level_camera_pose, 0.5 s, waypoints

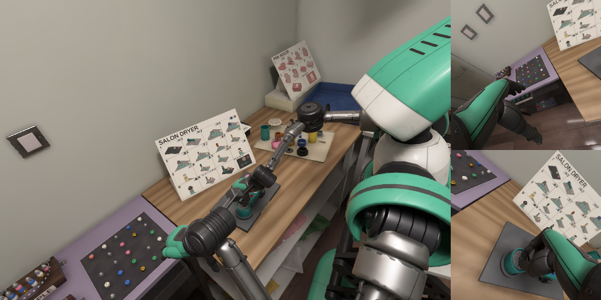R -38 719 611, -2 100 0, -68 -1 73, 0, tips 15 36 124, 17 54 126, 6 44 66, -10 41 59, -21 41 54. L -150 521 294, 0 100 0, 85 0 -52, 96, tips 15 12 123, 21 -106 124, 4 -106 125, -13 -107 122, -28 -104 102. Base. Camera 799, -9 59 80, 99 15 0
R491680403498600500432499573000t500500500i500500500m500500500r500500500l500500500 L463630323500600500585500448096t500500500i500500500m500500500r500500500l500500500 B500500500

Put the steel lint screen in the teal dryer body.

R491681403t501504499i500495499m500500501r499500500
